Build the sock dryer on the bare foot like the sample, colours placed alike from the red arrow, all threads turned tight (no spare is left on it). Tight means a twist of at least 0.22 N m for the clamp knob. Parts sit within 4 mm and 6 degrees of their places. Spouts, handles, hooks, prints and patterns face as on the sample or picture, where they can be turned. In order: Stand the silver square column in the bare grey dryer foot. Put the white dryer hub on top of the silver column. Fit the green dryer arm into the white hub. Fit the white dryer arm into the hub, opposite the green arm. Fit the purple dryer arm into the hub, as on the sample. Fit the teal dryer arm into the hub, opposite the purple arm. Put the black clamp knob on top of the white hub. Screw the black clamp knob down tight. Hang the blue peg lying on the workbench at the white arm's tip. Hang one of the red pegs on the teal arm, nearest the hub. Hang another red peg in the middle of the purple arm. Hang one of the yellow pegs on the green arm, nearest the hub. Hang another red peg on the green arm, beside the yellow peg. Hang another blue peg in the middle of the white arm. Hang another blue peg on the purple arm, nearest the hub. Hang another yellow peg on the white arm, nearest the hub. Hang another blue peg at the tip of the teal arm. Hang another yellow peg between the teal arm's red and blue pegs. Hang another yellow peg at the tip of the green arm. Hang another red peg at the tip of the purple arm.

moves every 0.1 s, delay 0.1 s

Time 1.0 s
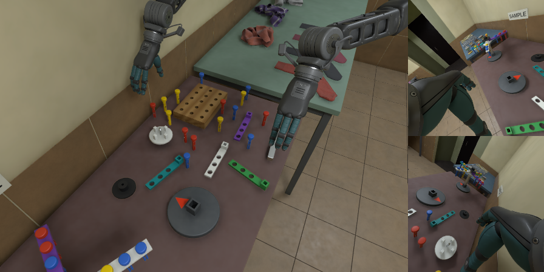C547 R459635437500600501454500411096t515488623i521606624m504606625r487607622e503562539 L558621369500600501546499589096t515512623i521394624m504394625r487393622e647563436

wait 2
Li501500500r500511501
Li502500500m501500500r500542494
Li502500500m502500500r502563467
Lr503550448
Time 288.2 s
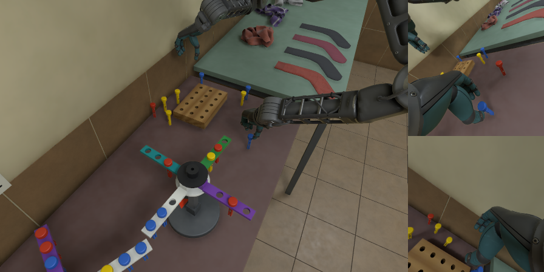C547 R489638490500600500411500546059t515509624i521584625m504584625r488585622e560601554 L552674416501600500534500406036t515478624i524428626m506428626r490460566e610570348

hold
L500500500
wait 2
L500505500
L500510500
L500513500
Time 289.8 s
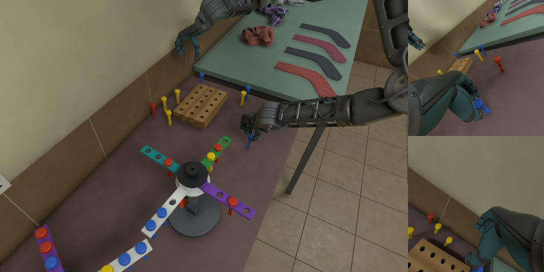C547 R489638490500600500411500546059t515509624i521584625m504584625r488585622e560601554 L552679416502600499534499406025t515472624i523432625m506432625r490460566e609573350

Lt500497500i500504500m500505500r500500501
Lt500498499i500501499m500501499
Lt500494498i500502499m500502498r500500498
Lt501491497i499503499m500504498r500500497
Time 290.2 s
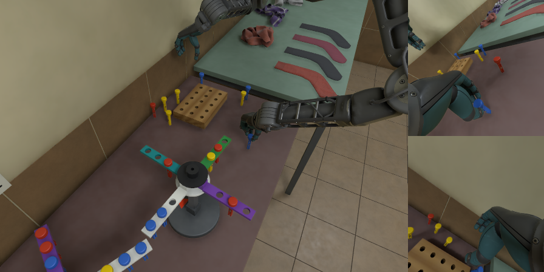C547 R489638490500600500411500546059t515509624i521584625m504584625r488585622e560601554 L552679416501600499534499406020t515471624i524436625m506436625r490460566e609573350

Lt501492498r500500497
Lr500500497
Li500504499r500500497
Lr500500497
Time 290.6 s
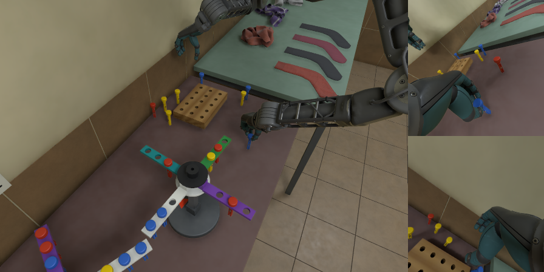C547 R489638490500600500411500546059t515509624i521584625m504584625r488585622e560601554 L552679416502600499534499406018t516470624i523436625m507436625r490460562e609573350

Lt500493499r500500497
L499495498
L498485494500501500500r500499497
L494473485500502500500
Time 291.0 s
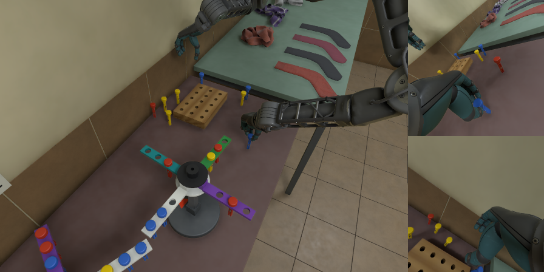C547 R489638490500600500411500546059t515509624i521584625m504584625r488585622e560601554 L552678415502600499533499406018t515470624i524436625m507436625r490459559e609571349

L490464475500503500500
L486461467500504501500t500493498r500499499
L484462463501504500500
L484464462501505500500
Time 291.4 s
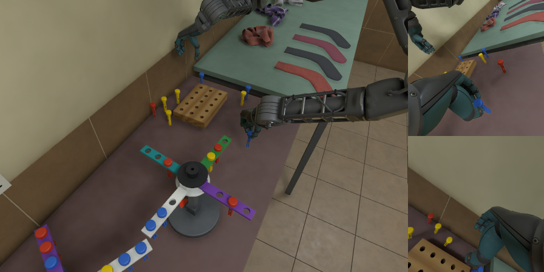C547 R489638490500600500411500546059t515509624i521584625m504584625r488585622e560601554 L548664405501600499529499404018t515470624i524436625m507436625r490458556e612561344

L483465460500505500500
L483466459500506500500
L483468458500506500500
L482470457500507500500
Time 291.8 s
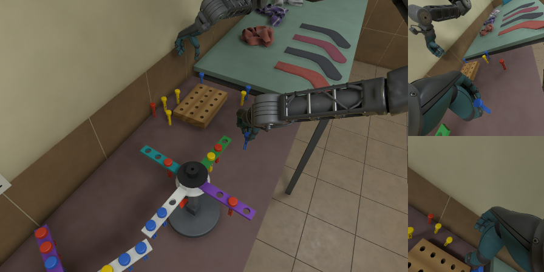C547 R489638490500600500411500546059t515509624i521584625m504584625r488585622e560601554 L541650389500600500522500402018t515470624i524436625m507436625r490458556e613552341

L483470456500507500500
L482470456500506499500
L482470457500506499500
L481471457500506500500
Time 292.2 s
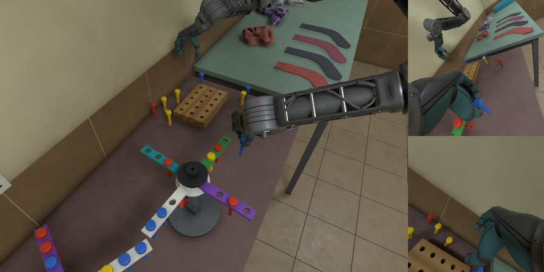C547 R489638490500600500411500546059t515509624i521584625m504584625r488585622e560601554 L535638371501600500513500401018t515470624i524436625m507436625r490458556e612549339

L481471457500506500500
L481473456500506500500e482496496
L479476455500506500500e478500497
L477482453499506500500e472504498
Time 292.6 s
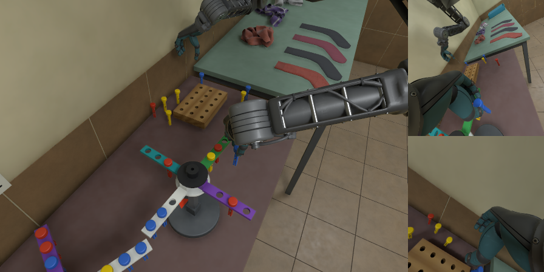C547 R489638490500600500411500546059t515509624i521584625m504584625r488585622e560601554 L527626354500600501504501400018t515470624i524436625m507436625r490458556e605548338

L477490453499507499500
L480499460500506499500
L485508473500504500500
L492511485499502500500
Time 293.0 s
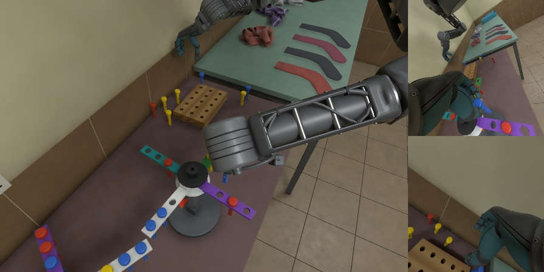C547 R488638490500600500411500546059t515509624i521584625m504584625r488585622e560601554 L519623336500600502496502400018t515470624i524436625m507436625r490458556e593552338

L497508494
L499502498
hold
L500500500
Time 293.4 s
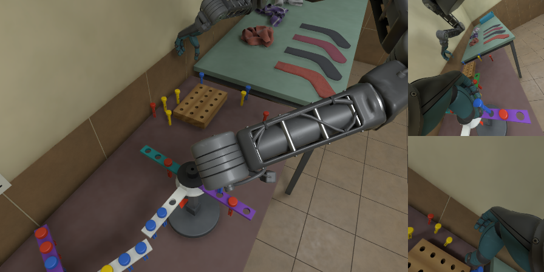C547 R489638490500600500411500546059t515509624i521584625m504584625r488585622e560601554 L517625334500600501495501400018t515470624i524436625m507436625r490458556e591553339

hold
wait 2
L499504500499500499500
L498508500498499499500
L499511501
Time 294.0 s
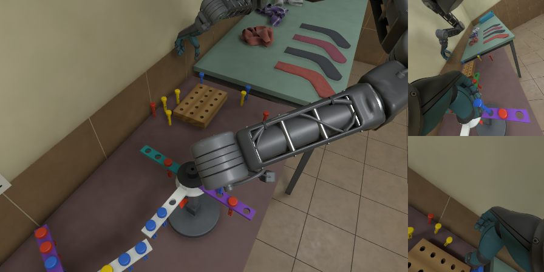C547 R489638490500600500411500546059t515509624i521584625m504584625r488585622e560601554 L517627334501600499495499400018t515470624i524436625m507436625r490458556e590553339

L500512501t501493498r500499499
L500517500
L500524500
L500529500
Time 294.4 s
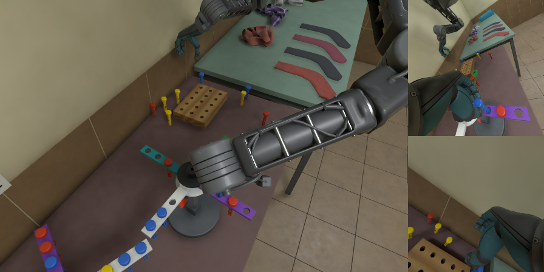C547 R489638490500600500411500546059t515509624i521584625m504584625r488585622e560601554 L517634334501600499496499400018t515470624i524436625m507436625r490457555e588556340

L500530500
L500525500500500500500
L500517500t501494498i499502499m500502499
L500508500t500498500i500501500m500501500
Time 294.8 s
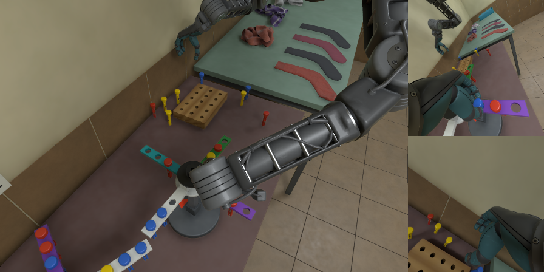C547 R489638490500600500411500546059t515509624i521584625m504584625r488585622e560601554 L517644334501600499496499400018t516470624i524436625m507436625r490457555e585561342

L500503500t500501500i500499500m500499500
Lt500503500i500497500m500497500
Lt500504500i500495500m500495500
Li500496500m500496500
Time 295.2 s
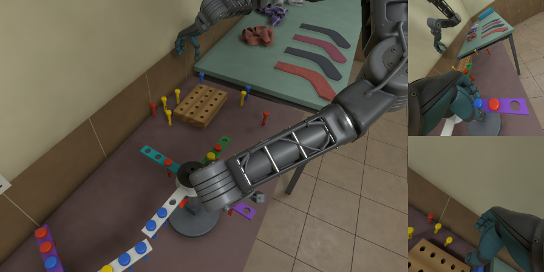C547 R489638490500600500411500546059t515509624i521584625m504584625r488585622e560601554 L517644334501600499496499400024t515473624i524433625m507433625r490457555e585561343

Li500499500
hold
Lt500501500
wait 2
L502491507500499500500t500503500i500497500m500497500r500502504
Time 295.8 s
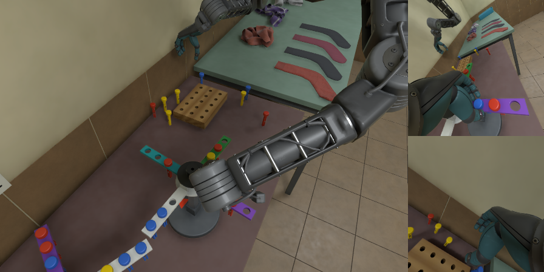C547 R489638490500600500411500546059t515509624i521584625m504584625r488585622e560601554 L517644334501600499496499400028t515475624i524432625m507431625r490457555e585561343

L504483517500497500500i500496500r500501505e518488493
L509481533500495500500t500503500r500501505e528485491
L512486546500493500500r500501506
L515492556501492500500r500501505
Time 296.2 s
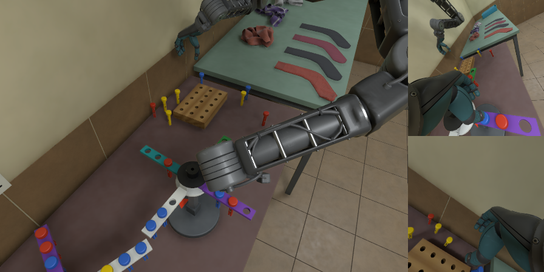C547 R489638490500600500411500546059t515509624i521584625m504584625r488585622e560601554 L520638345501600498502498400035t515478624i524428625m507428625r490459562e595556340

L515497557501492500500r500501504
L515501557501493500500
L515504556501493501500
L515506556501493501500
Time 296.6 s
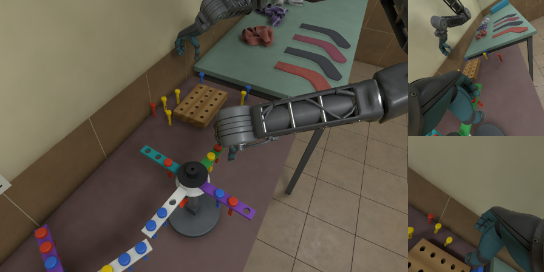C547 R489638490500600500411500546059t515509624i521584625m504584625r488585622e560601554 L525638368501600499512499401035t515478624i524428625m507428625r490460566e605554340

L515508555500494500500
L514509556500495500500
L514509556501495500500e502504502
L515510556501495501500
